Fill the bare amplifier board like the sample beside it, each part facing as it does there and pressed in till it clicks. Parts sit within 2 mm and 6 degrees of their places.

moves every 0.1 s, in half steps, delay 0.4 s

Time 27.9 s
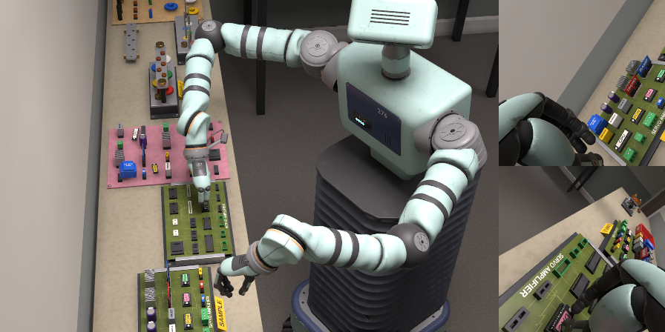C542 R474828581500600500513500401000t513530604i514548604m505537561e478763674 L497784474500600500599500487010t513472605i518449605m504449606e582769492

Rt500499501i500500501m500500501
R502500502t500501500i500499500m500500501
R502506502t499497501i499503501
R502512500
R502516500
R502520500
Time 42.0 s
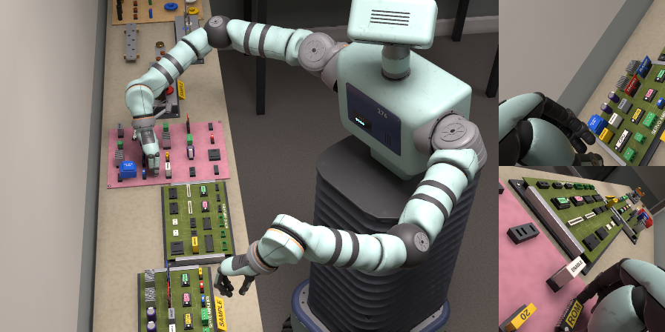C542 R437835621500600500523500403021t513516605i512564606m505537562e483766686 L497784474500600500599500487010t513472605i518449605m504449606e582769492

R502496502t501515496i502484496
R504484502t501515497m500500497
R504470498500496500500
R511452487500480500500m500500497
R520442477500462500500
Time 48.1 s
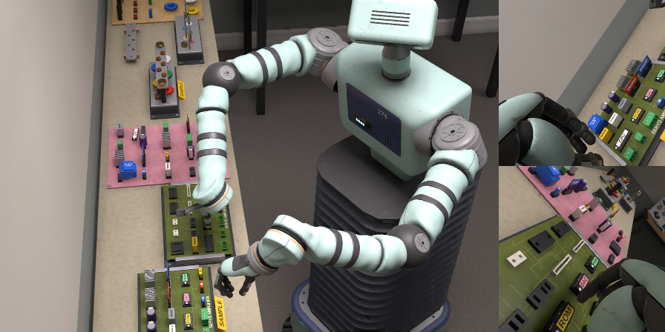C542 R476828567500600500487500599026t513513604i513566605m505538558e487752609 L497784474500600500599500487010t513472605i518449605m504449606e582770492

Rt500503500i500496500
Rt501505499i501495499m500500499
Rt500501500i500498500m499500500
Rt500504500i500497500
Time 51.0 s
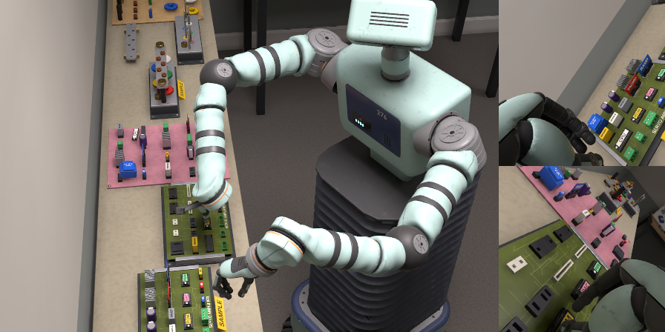C542 R474827570500600500481500598009t513524604i513556605m505536561e485751610 L496784473500600500599500487010t513472605i518449605m504449606e582770492

R459496599502446500500
R459496599500446500500
R461496599500446500500
R461496601502446500500
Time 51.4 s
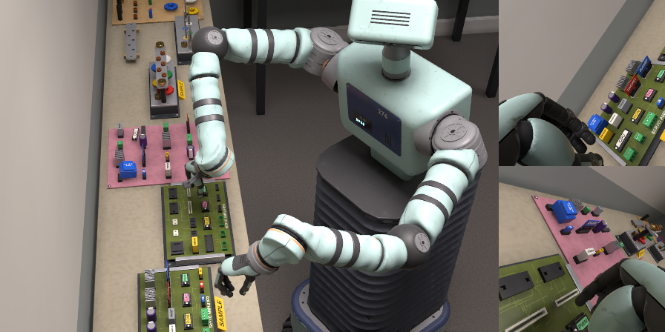C542 R467823589500600499447501585019t512517604i513561605m505536562e479740629 L497784474500600500599500487010t513472605i518449605m504449606e582770492

R461498599500446500500
R461500599500446500500
R463500597500446502500e550528641
R464498593500448502500e562538634
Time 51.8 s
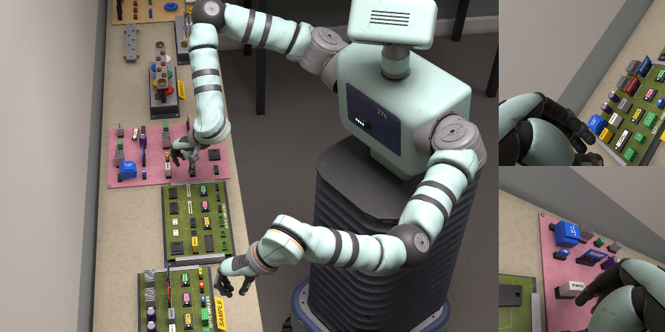C542 R458823611500600500417501555019t512516604i513561605m505536562e478734654 L497784474500600500599500487010t513472605i518449605m504449606e582769492

R466498587500456502500e564528606
R471498574500462502500
R480500554500470500500
R486500535500480500500
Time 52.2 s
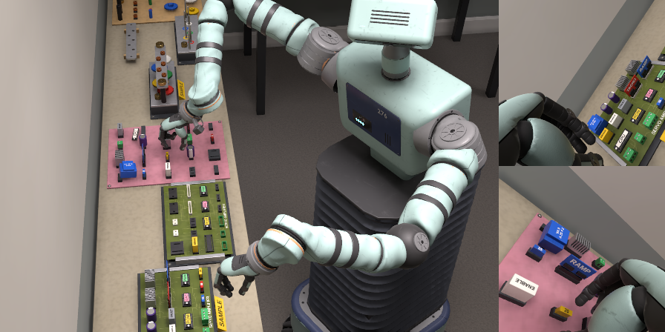C542 R449824632501600500401501517019t512516604i513561605m505536562e487736685 L497784474500600500599500487010t513472605i518449605m504449606e582769492

R493498519500490500500
hold
hold
hold
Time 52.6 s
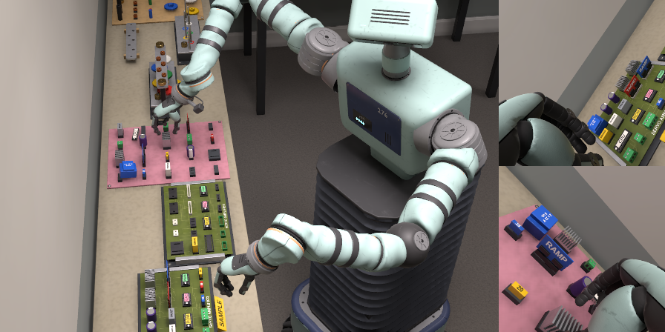C542 R443824647500600500400500490019t512516604i513561605m505536562e500740703 L497784474500600500599500487010t513472605i518449605m504449606e582769492

hold
hold
R504498496
hold
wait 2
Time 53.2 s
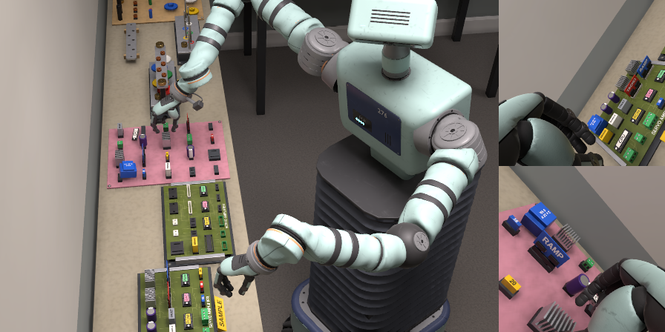C542 R443824648500600500401500487019t512516604i513561605m505536562e501741705 L497784474500600500599500487010t513472605i518449605m504449606e582769492

R502506502
R502518502
R502522500
R502520500t501503500i500497500
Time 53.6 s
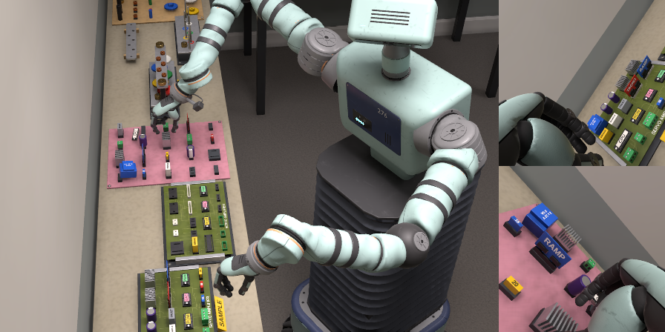C542 R443824648500600500401500488019t512516604i513561605m505536562e501741705 L497784474500600500599500487010t513472605i518449605m504449606e582769492

R502514502t500504500
R502508500t501509499i501492499m500500498
Rt500501500i500498500m500501500
Ri500501500m500500501
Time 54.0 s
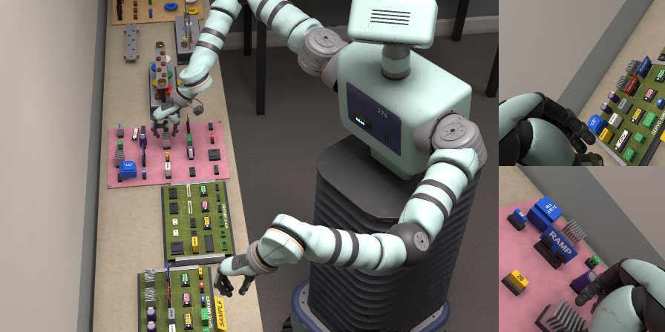C542 R443828648500600500401500487019t512516604i513561605m505536562e499741703 L497784474500600500599500487010t513472605i518449605m504449606e582769492

hold
Rt500503500i500496500
Rt500504500i499496500
Rt500504500i500496500
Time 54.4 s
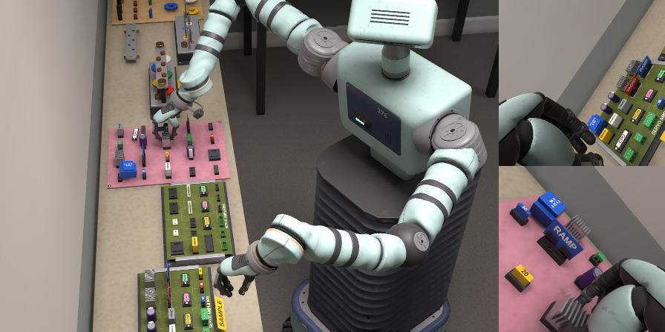C542 R443831648500600500401500487012t513522604i513556605m505537561e498741702 L497784474500600500599500487010t513472605i518449605m504449606e582769492

Rt500499500i500499500
Rt500505499i501494499m500500499
Rt501511497i502489497m500500497
Rt501515496i502486495
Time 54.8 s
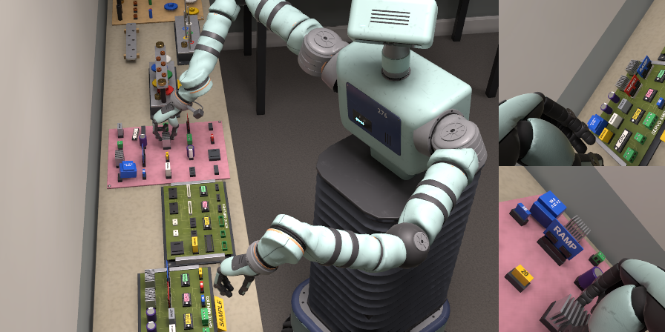C542 R443831648500600500401500487010t513523604i513555605m505536563e498741702 L497784474500600500599500487010t513472605i518449605m504449606e582769492

Rm500500497
R502488500t501515496i501486496m500500497
R504474500
R507462483i502487496m500500497
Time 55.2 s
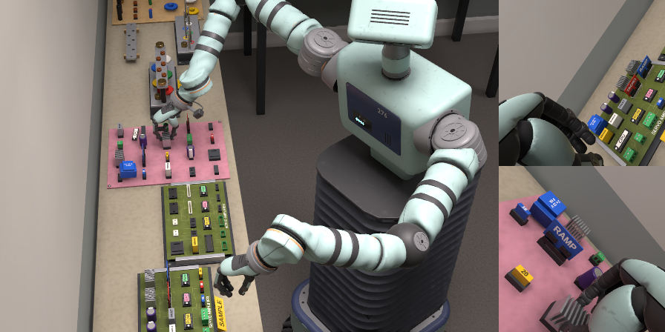C542 R443831648500600500401500488009t513523604i513554605m505536561e498741702 L497784474500600500599500487010t513472605i518449605m504449606e582769492

R511452455500498502500i502486495
R515458427
R519476404500500502500m500500498
R522490392
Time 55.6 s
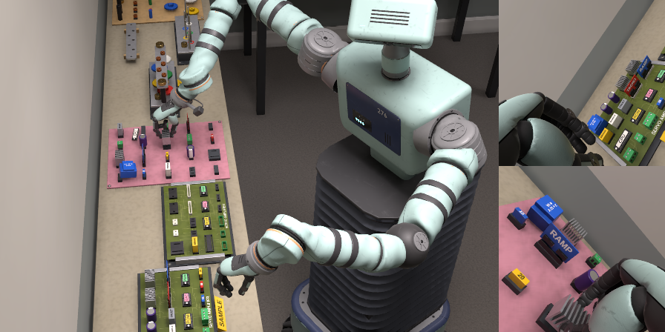C542 R443828648500600500401500488008t513524604i513553605m506536558e499741703 L497784474500600500599500487010t513472605i518449605m504449606e582769492

R522496390
R520496392498500502500m500501498
R521496396
R521498404e463498400
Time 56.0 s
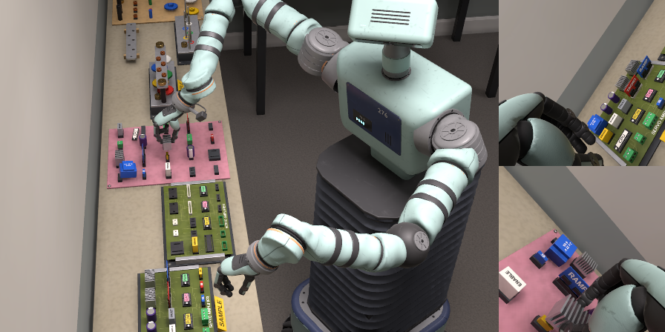C542 R446821630499600500401499487008t513524604i513553605m506537555e494740697 L497784474500600500599500487010t513472605i518449605m504449606e582769492

R520502414e471500408
R516508437500500502500e477508429
R509516461e487518453
R505514480e492514470
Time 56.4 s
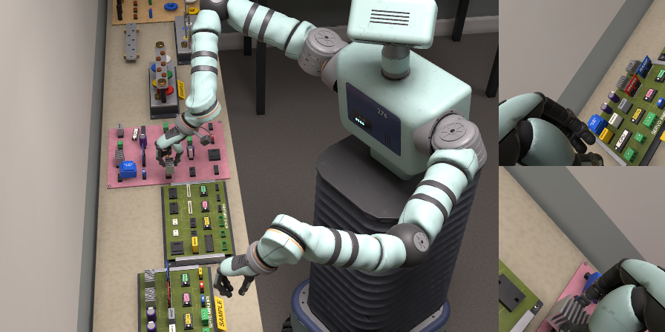C542 R450821607498600500401498487008t513524604i513553605m506537553e482740678 L497784474500600500599500487010t513472605i518449605m504449606e582769492

R504508496 Le492504505
hold
hold
hold
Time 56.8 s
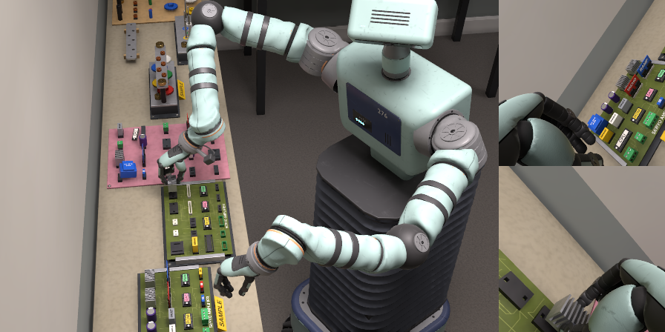C542 R452824594498600500401498487008t513524604i513553605m506537553e477741662 L497784474500600500599500487010t513472605i518449605m504449606e582769492

hold
hold
R502496504
hold
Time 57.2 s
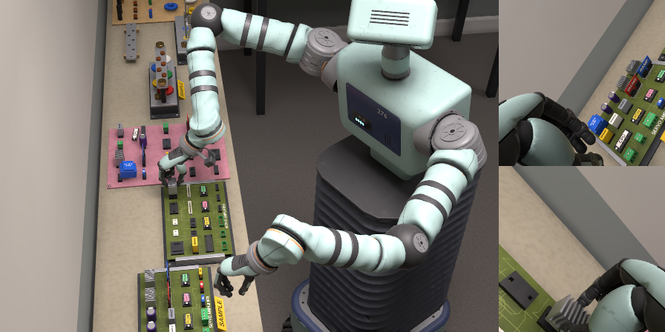C542 R452825594498600500401498487008t513524604i513553605m506537553e477743661 L497784474500600500599500487010t513472605i518449605m504449606e582770492

R500496502
hold
hold
R502502500498500498500
R500506500
